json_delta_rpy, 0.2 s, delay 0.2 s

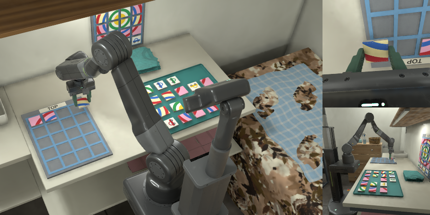R 580 126 76, 0 0 -100, 2 100 0, 50. Base. Camera -678 526 1473, 57 -37 -74, -47 -88 7

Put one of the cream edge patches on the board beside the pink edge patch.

{"arm": {"position": {"x": 8.1, "y": 27.2, "z": -14.3}, "grip": 0.42}}
